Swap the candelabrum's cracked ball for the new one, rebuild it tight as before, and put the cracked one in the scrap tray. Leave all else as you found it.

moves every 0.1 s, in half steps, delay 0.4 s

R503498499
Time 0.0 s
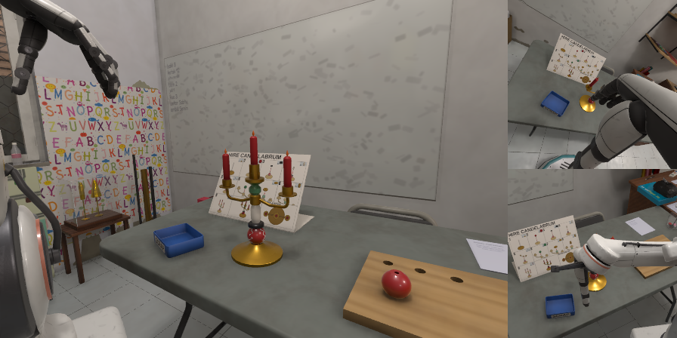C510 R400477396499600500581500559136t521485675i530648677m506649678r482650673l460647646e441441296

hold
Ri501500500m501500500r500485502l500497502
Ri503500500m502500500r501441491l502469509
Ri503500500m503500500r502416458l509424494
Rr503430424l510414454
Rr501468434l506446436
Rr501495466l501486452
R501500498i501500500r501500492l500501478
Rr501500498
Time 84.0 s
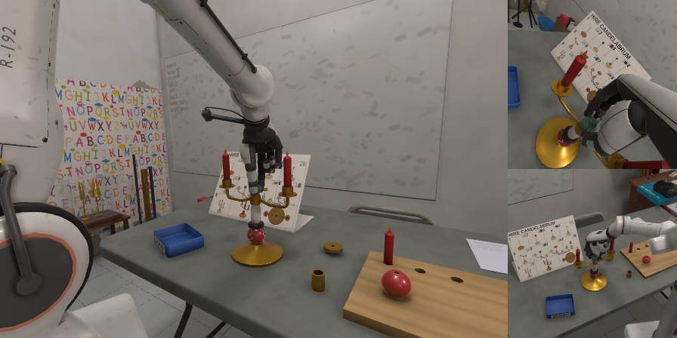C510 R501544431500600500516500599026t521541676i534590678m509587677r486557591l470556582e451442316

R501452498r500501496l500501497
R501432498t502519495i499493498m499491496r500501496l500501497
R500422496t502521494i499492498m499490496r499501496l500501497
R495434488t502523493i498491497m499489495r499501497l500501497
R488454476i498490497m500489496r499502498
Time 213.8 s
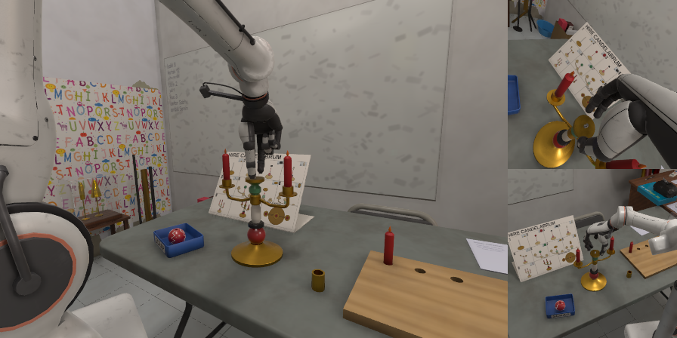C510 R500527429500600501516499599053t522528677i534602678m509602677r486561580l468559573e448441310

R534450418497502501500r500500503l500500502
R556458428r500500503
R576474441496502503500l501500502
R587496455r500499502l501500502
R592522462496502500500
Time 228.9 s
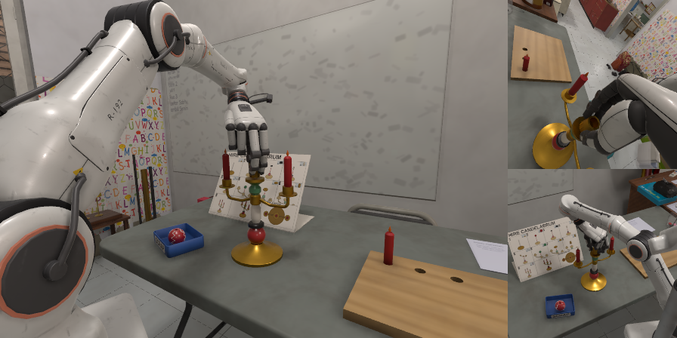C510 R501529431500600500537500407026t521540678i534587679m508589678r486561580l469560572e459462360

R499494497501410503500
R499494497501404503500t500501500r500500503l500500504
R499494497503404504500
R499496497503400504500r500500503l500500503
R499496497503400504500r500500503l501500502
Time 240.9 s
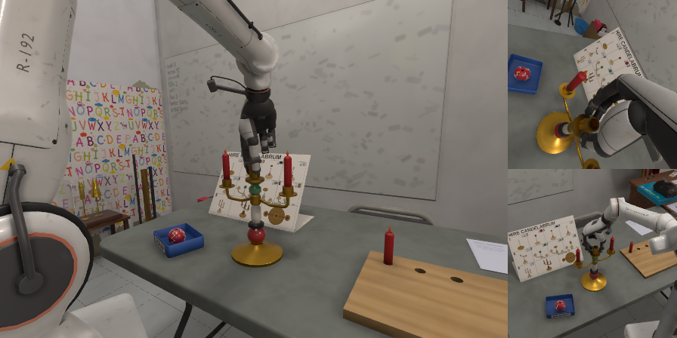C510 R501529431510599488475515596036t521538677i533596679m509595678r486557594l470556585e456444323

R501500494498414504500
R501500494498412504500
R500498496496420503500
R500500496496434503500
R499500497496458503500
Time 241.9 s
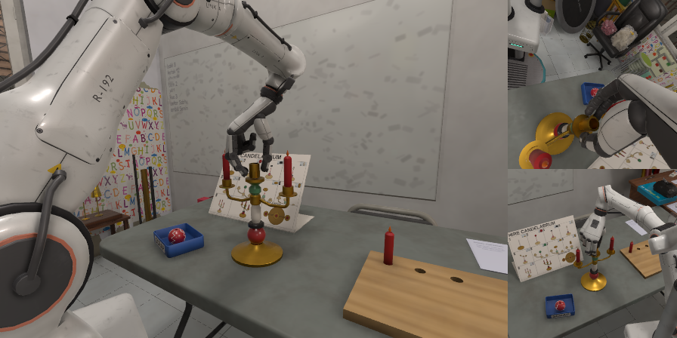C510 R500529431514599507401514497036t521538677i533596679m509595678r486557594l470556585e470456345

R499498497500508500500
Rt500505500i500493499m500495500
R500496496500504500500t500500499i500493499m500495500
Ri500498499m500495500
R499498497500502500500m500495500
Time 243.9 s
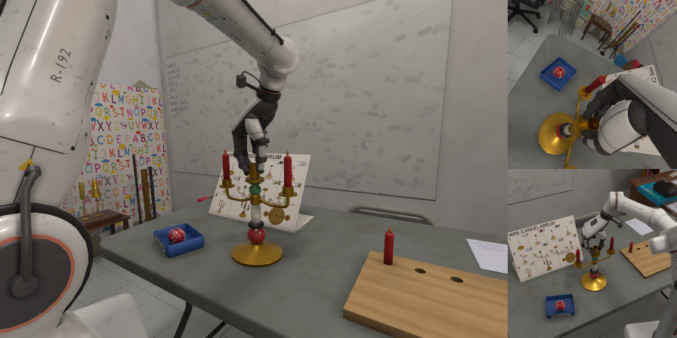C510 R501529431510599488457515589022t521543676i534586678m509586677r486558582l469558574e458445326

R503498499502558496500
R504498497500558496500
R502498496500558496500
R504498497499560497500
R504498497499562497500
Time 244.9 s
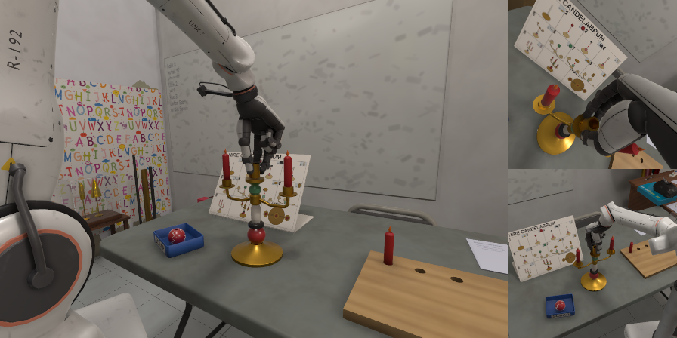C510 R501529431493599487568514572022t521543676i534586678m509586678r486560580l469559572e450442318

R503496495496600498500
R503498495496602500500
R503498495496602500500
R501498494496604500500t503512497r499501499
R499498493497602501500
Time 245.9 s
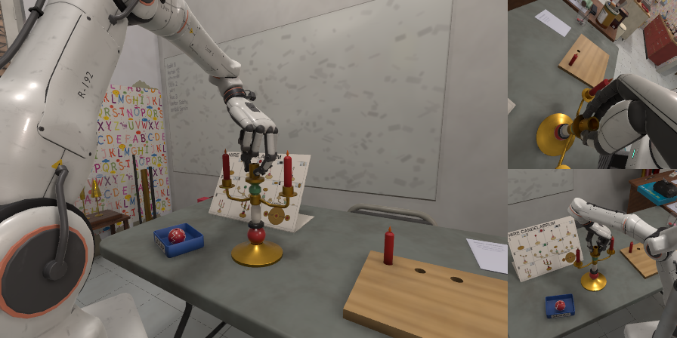C510 R501529430489599510552514416022t521543676i534586678m509586678r485561579l469559572e457455350

R497498496501590503500
R497498496501582503500
R496498498501578503500
R496498498504574502500
R496498498504568502500
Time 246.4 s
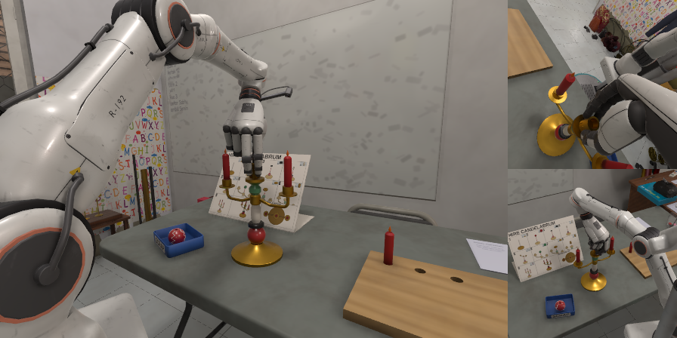C510 R501529430500599515470514406022t521543676i534586678m509586678r485561579l469559572e467464359

R496498498504558502500
R499498497504538502500
R499496497504514502500
hold
Rt503509498
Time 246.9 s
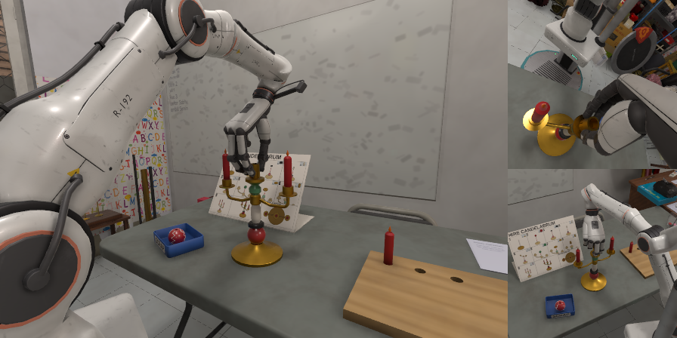C510 R501529430510599510414514452021t521543676i534586678m509586678r485561579l469559572e471462354

R499498497
Rr500501500
Rt502506499i499496499m500498499
R499498497500496500500t500502500i500499500m500499500r500500499
R500498496500492500500t500499500i500501500m500501500r500499500
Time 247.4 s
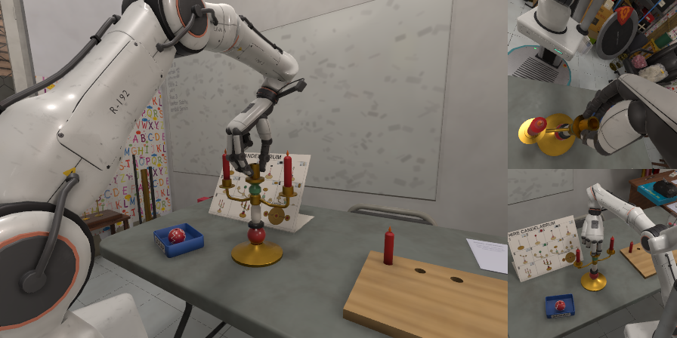C510 R500529431510599510411514457022t522543676i534586678m509586678r485561579l469559572e471461353

R500498496502492501500t500499500i500502500m500502500
R501498498500490500500t500498500i500502500m500503500
R501498498500478500500t500498500i500503500m500503500
R499500497500462500500t500495500i500507500m500507500r500499502l500499502
R501498494500444500500t500497500r500496505l501497507
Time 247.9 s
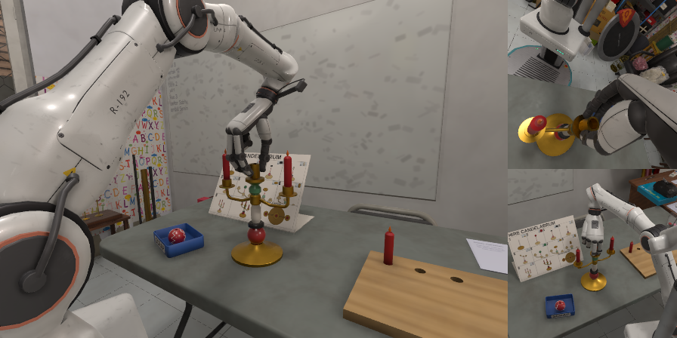C510 R500529430509599511413514453025t522541677i534587678m509587678r486560579l469559572e471461353

R502498496500432500500t500499500r500498508l501498505
R503500499498424499500i499501500l502497505
R504500497498418499500r500500504l501499506
R502500496498414499500r500500503
R502498496499404497500r500500503l500501504
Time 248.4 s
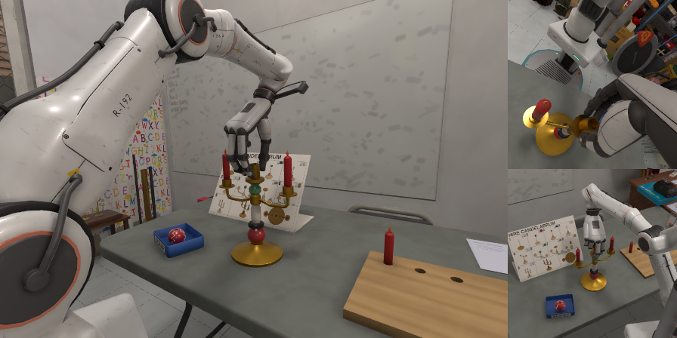C510 R501529430503599515440514422037t522537677i534595678m509595678r486557585l469557577e470464357

R504498497499398497500r500500503l500500502
R503496499498398499500r500500503
R503496499499398497500r500500503
R502496501499398497500
R501496503501398498500
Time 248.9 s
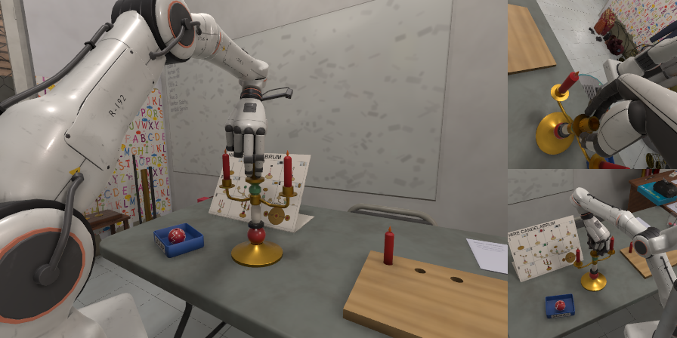C510 R501529430491599513522515403036t522538677i533595678m509595678r486557591l469556584e462460355

R501496503503398499500
R499496502503396499500
R497496501503398499500
R497496501503400499500
R496496500504404500500
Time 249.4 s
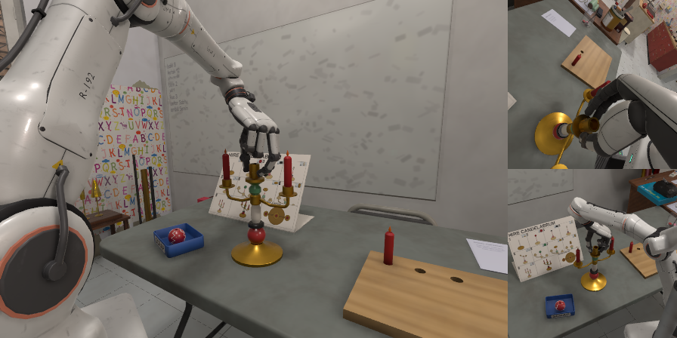C510 R502530431484599498593515466036t522538677i533595678m509595678r486557594l469555584e453449339

R496496500506408501500
R498496499506420501500
R499496497504430500500
R499496497504434502500
R496496498504436502500
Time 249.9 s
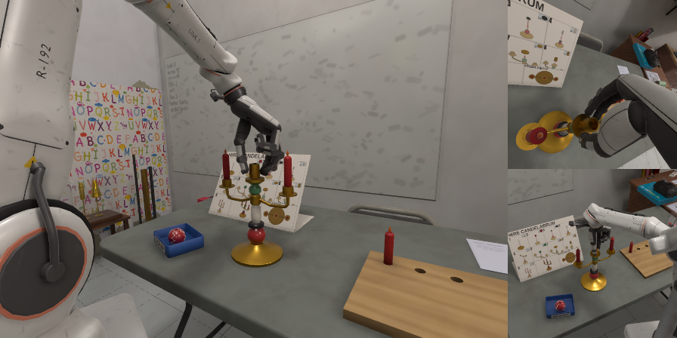C510 R501530431490599486587515548036t522538677i533595678m509595678r486557594l469555584e450443322

R498496499504438502500
R499498497504442502500
R499498497503442504500
R497498496503442504500
R497498496503440504500
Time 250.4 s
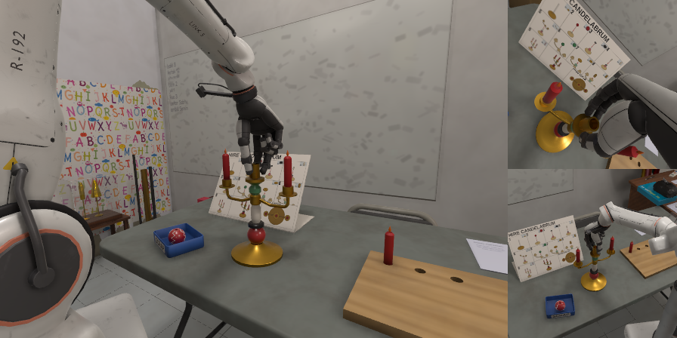C510 R501529431502599483533515593036t522538677i533595678m509595678r486557594l469555584e451442318

R499498497503438504500
R499498497500432504500
R498498495500430504500
R498498495500426504500
R498498495498420504500
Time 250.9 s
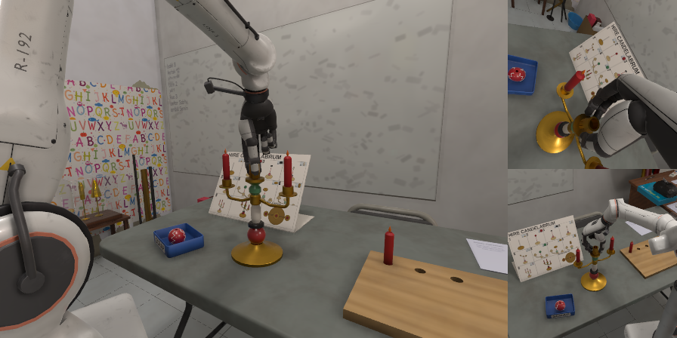C510 R501529431509599487483514597036t522538677i533595678m509595678r486557594l469555584e455443321

R500500496498418504500
R500500496498414504500
R501498494496416503500
R500498496496424503500
R500500496496442503500
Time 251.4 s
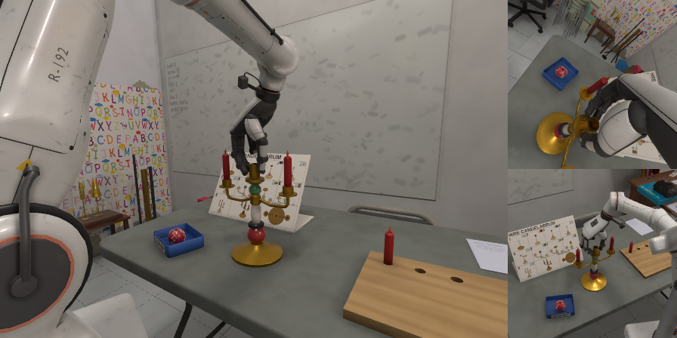C510 R500529431516599496422514561036t522538677i533595678m509595678r486557594l469555584e464448333

R499500497497468501500
hold
R500498496497500501500
hold
hold
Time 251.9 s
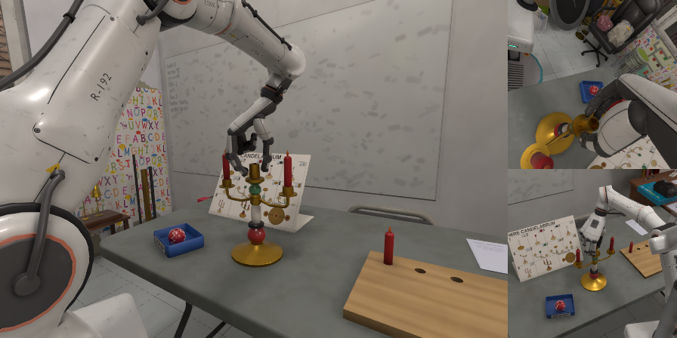C510 R501529431514599507401514499036t522538677i533595678m509595678r486557594l469555584e470455345

R499498497500504500500t500504500i500496500m500497500
R499496497500508500500t500506500i500494500m500495500
R499496497500508500500i500494500m500495500
Rt499505500i500494500m500495500
R497498496500502500500t499500500i500494500m500495500
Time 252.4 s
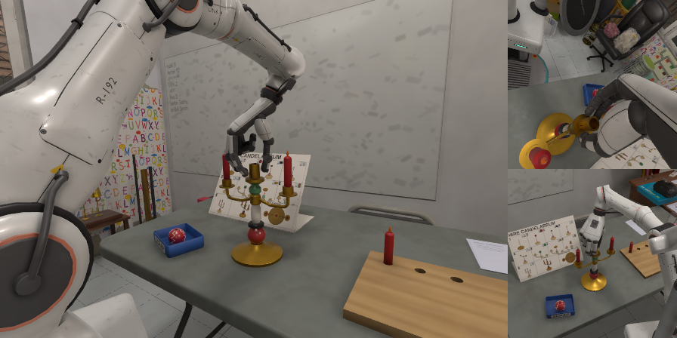C510 R500529431514599506401514499035t522538677i533594678m509595678r486557594l469555584e470456345

R497498496500504500500i500499499m500495500
R499498497m500495500
R502498496500502500500t500504499i500497499m500500499
R502498496500504500500t501509498i500494499m500499499r500500499l501500499
R500498496503506499500t501511497i499493499m500497498r500500496l501501496
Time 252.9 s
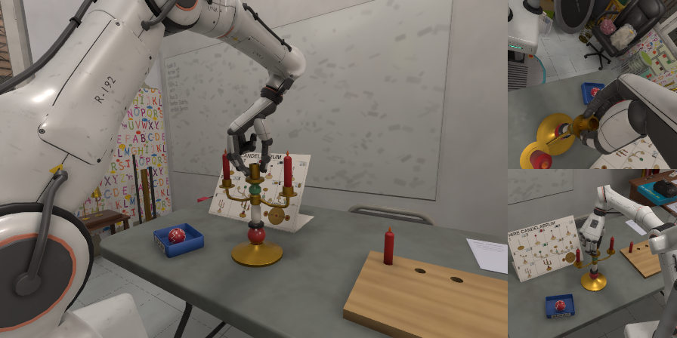C510 R500529431514599505401514504025t521541677i534587679m509587678r486557594l469555584e470455345

R499498497503518499500t501510498
R499498497500534500500r500500496l501501496
R500498500500558500500t502510498i499494498m500495498r500500496l501501497
R500498500501578498500t503511497i499493498r500500496l501501497
R500498500502584496500t503512497m500494498r500501496l500501497
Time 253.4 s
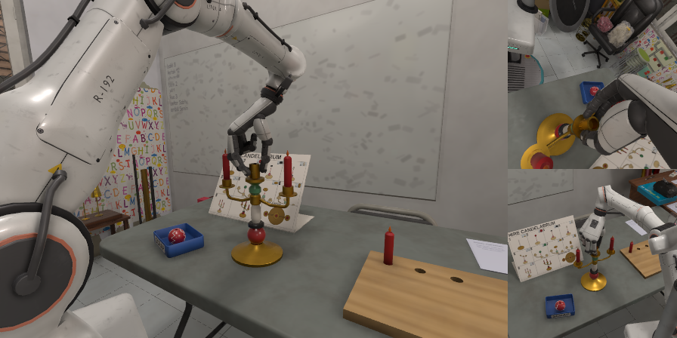C510 R500529431514599504402514511022t520543677i534586678m509587678r486557590l470556581e469454343

R500498500504586497500t503513497r500501496l500501497
R501498498504582497500r500501496l500501497
R503498499504576497500r499501496l500501497
R503498499504574497500l500501497
R501498498503568495500r499502498
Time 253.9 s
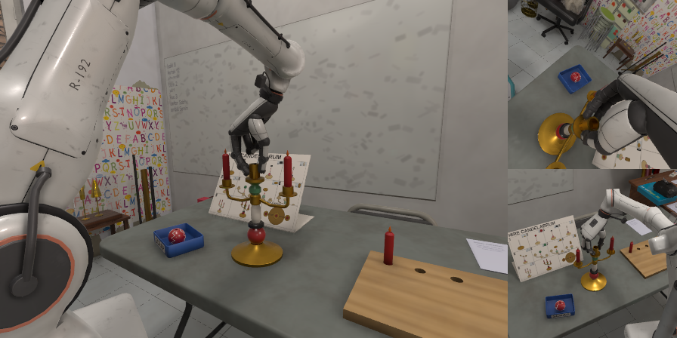C510 R500529431513599492432515572022t520543677i534585678m509586677r486558585l470558576e462447331

R501498498503562495500
R502498496502560496500
R502498496502560496500t503513497m499495498r500502499
R501498498500560496500
R502498496500560496500
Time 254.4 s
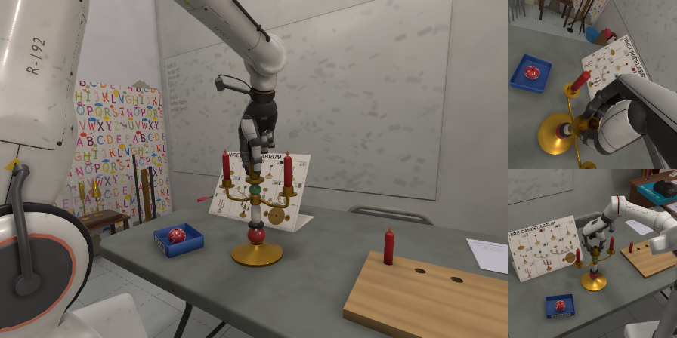C510 R501529431506599486488515598022t520543677i534585678m509586678r486559580l469559572e454443320

R504498497499560497500
R504498497499562497500
R504498497499566497500
R504498497497570496500
R502498496497580496500
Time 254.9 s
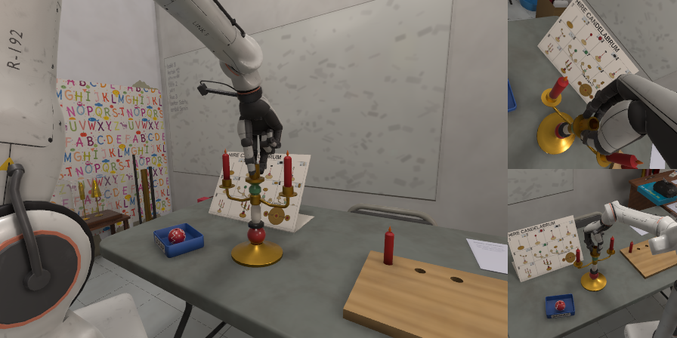C510 R501529431498599485543514589021t521543677i534586678m508586677r486561580l469559572e450442317

R502498496497588496500
R503496495497594496500
R503496495496600498500
R503498495496602498500
R503498495497604501500
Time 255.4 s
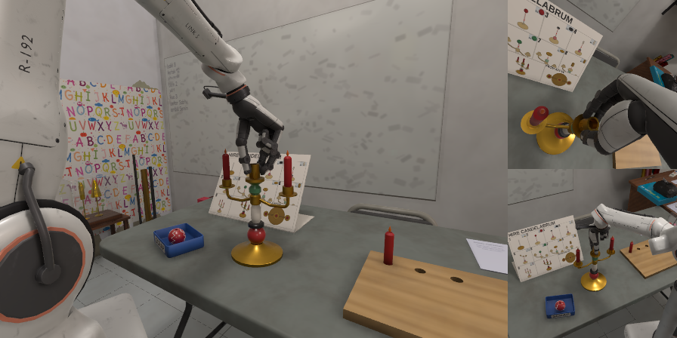C510 R501529431489599490590514540021t521543677i534586678m508585677r486561580l469559572e450443324

R500498496497604501500
R500498496497602501500
R498498495497604501500
R498498495497604501500
R497498496499604502500
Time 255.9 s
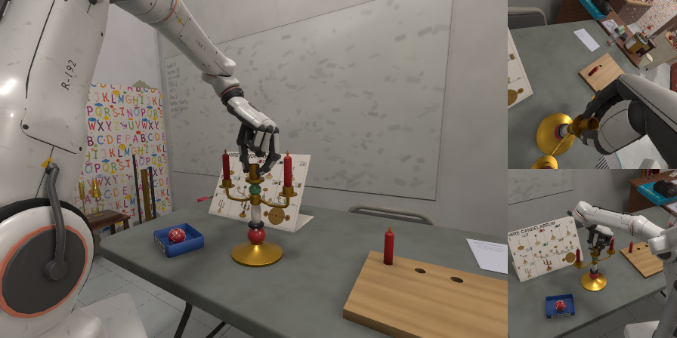C510 R501529431485599504585515449021t520543677i534585678m508585677r486561580l469559572e455451343

R497498496501604503500
R497498496501600503500t505513497i498492498
R496498498501590503500
R496498498501582503500
R497498496501578503500
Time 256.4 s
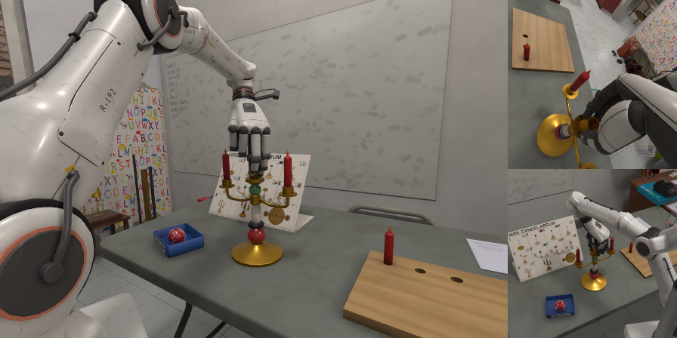C510 R501529430497599514495514401021t520543677i534586678m508586678r486561580l469559572e464462357

R497498496502576501500
R497498496504566502500
R499498497504556502500
R499498497504536502500
hold
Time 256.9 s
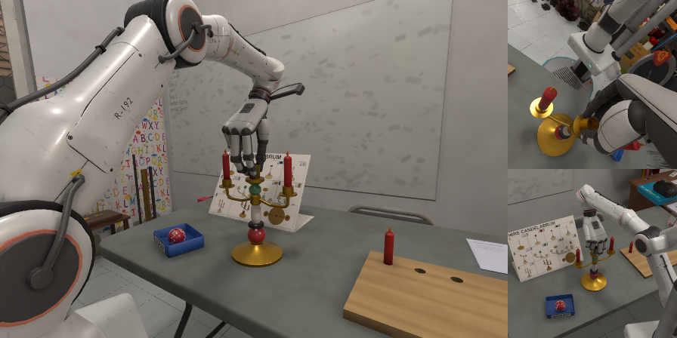C510 R501529430508599512426514435021t522543677i534586679m508585677r486561580l469559572e471463356

hold
R499498497502494501500t502511497i499493498m500497499
R500498496500492500500t501504499i499497499m500499499
R500498496500494500500t500499500i500501500m500501500
R502498496501492498500t500499500
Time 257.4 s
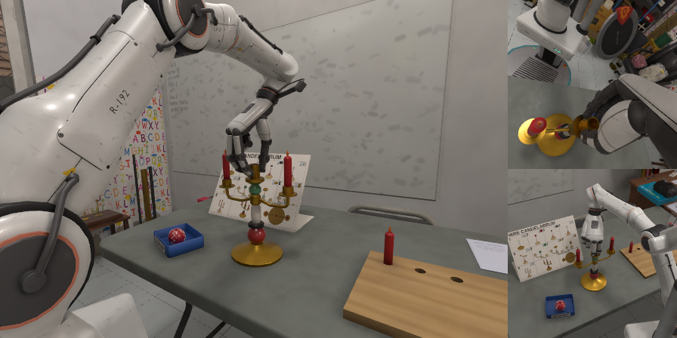C510 R500529431510599511410514458021t522543677i534586679m508585677r486561580l469559572e471461352

R502498496501480498500t500499500i500502500m500502500
R501498498500466500500t500498500i500502500m500502500
R502498496499448502500t500496500i500505500m500504500r500500501l500500501
R502500496500432500500t500494499i500509499m500508500r500500504l500499502
R501500498500424500500t500498499i500506499r500499506l501497508
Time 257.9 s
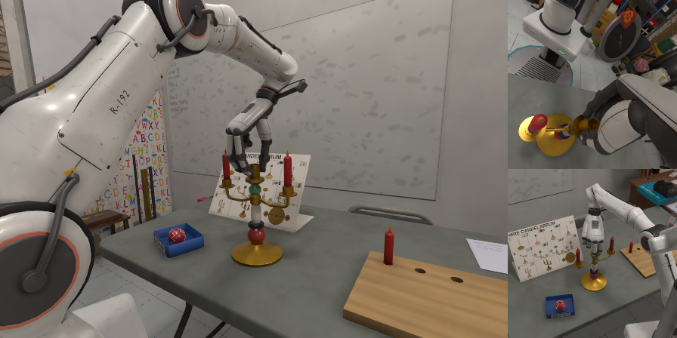C510 R501529430510599512414514451025t521541677i534587679m508587678r486561580l469559572e471462354

R501500498498418499500m501504500r500497510l501498505
R501500498498414499500t500501500l501498508
R502498496498406499500r500499503l501499506
R504496497498400499500r500500503l501498504
R503496499499398497500l500500502
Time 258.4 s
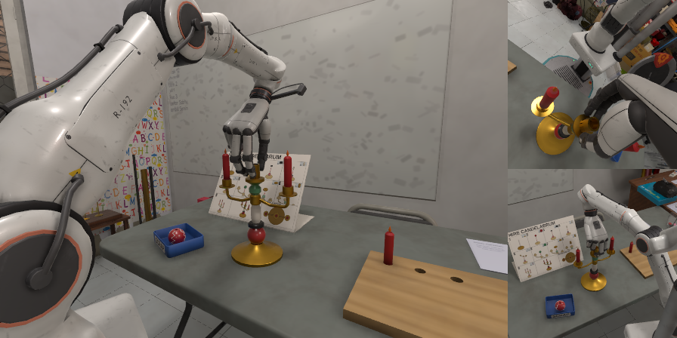C510 R501529430499599516464515408038t521537676i534596678m509596677r486559587l469557578e468464358

R502498501499398497500l500500501
R502496501499394497500r500499502
R502496501501396498500
R499496502501398498500
R499496502501396498500
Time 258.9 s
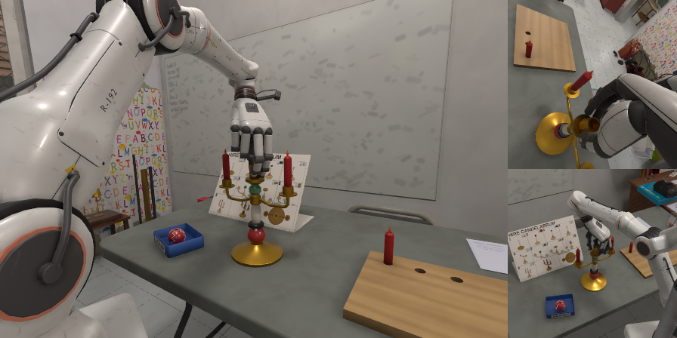C510 R501530430487599509553515417037t521537676i534596678m509596677r486558592l469555584e458456351

R496496503503398499500
R496496500504400500500
R496496500504402500500
R497496501504408500500
R496496500504418500500
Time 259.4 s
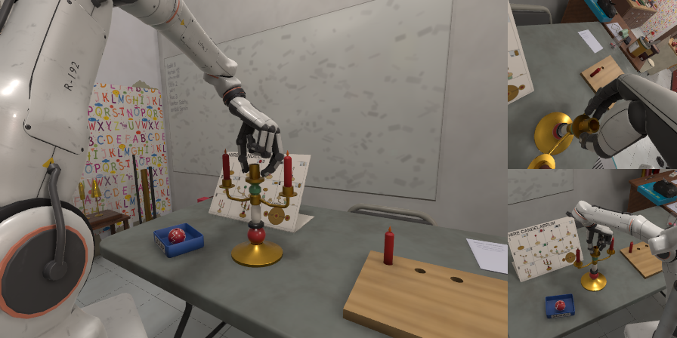C510 R502530431485599492599515500037t521537676i534596678m509596677r486557594l469555585e452446332

R496496498504428500500
R499496497505434503500
R499496497504436502500
R499496497504438502500
R496498498503442504500
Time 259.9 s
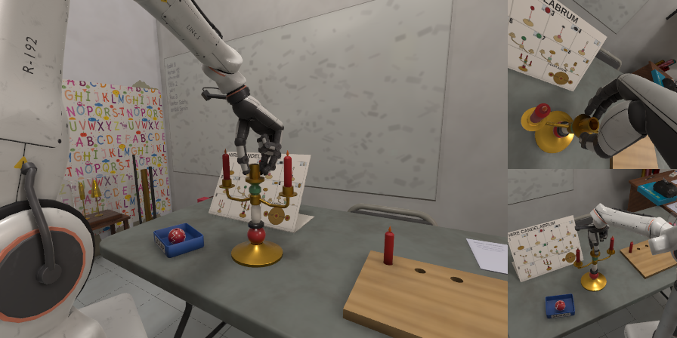C510 R501530431495599484571515569037t521537676i534596678m509596677r486557594l469555585e450442319

R497498496503442504500
R497498496503442504500
R497498496503440504500
R499498497501438503500
R499498497501434503500
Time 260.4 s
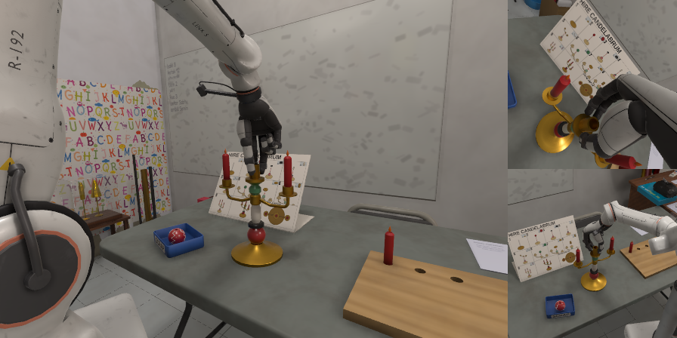C510 R501530431504599484519515597037t521537676i534596678m509596677r486557594l469555585e452442318

R497498496500430504500
R498498495500426504500
R498498495498422504500
R498500495498418504500
R500500496498416504500
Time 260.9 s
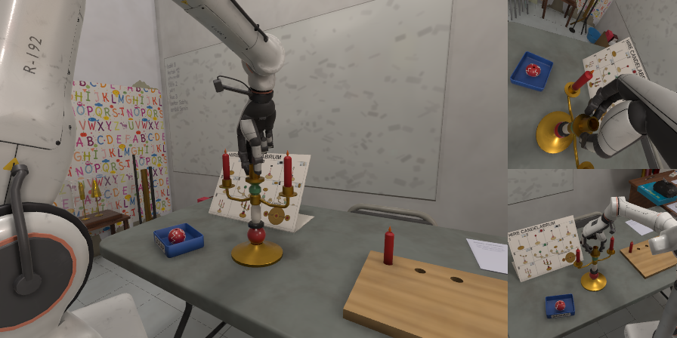C510 R501529431512599490460515590037t521537676i534596678m509596677r486557594l469555585e458445325

R501498494498414504500
R500498496496422503500
R500500496496438503500
R499500497496464503500
hold
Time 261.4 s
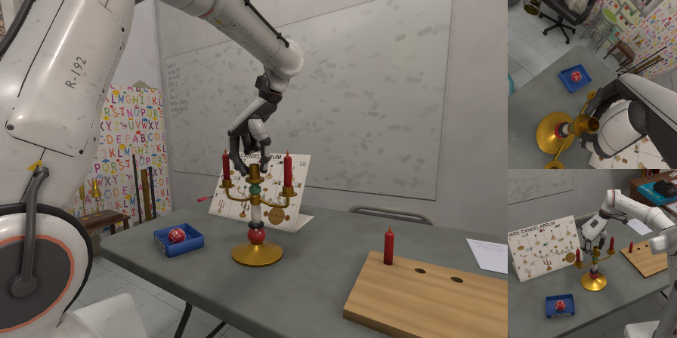C510 R501529431516599503405514528037t521537676i534596678m509596677r486557594l469555585e467452339

R497498496496498500500
hold
hold
R499498497500506500500t500502500i500498500m500499500
R499498497500508500500t500504500i500495500m500496500
